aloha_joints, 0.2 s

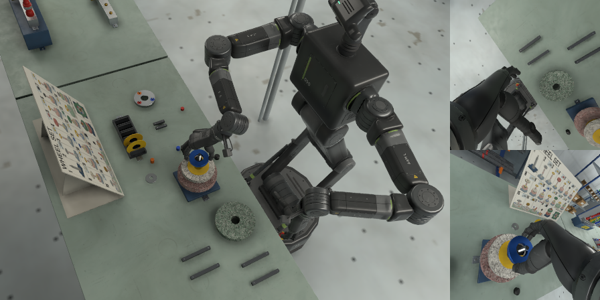R joints 85 9 -92 85 49 -97 105, 527 -6 1027, 1 -1 -100, 87 -50 1, 65, tips 15 2 125, 24 83 126, 6 81 125, -10 43 56, -22 42 51. L joints 88 78 -92 111 97 -77 125, 394 319 1046, 8 -76 -65, 0 -65 76, 96, tips 15 31 111, 21 -125 111, 4 -125 113, -13 -125 109, -30 -120 89. Torso joints 393. Base. Camera 965 696 2294, -35 -45 -82, -87 48 11
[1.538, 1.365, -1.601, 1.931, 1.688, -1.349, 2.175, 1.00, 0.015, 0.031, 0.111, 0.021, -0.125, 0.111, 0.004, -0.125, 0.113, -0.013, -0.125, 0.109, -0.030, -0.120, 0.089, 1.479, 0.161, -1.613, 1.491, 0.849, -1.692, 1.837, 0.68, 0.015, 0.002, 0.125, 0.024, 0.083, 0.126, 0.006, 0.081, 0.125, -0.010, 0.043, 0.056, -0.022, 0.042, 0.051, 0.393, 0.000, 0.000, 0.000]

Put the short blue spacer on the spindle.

[1.540, 1.366, -1.599, 1.932, 1.690, -1.352, 2.175, 1.00, 0.015, 0.031, 0.111, 0.021, -0.125, 0.111, 0.004, -0.125, 0.113, -0.013, -0.125, 0.109, -0.030, -0.120, 0.089, 1.472, 0.155, -1.649, 1.478, 0.851, -1.661, 1.856, 0.53, 0.014, 0.014, 0.125, 0.023, 0.080, 0.126, 0.006, 0.073, 0.124, -0.010, 0.043, 0.056, -0.022, 0.042, 0.051, 0.392, 0.000, 0.000, 0.000]
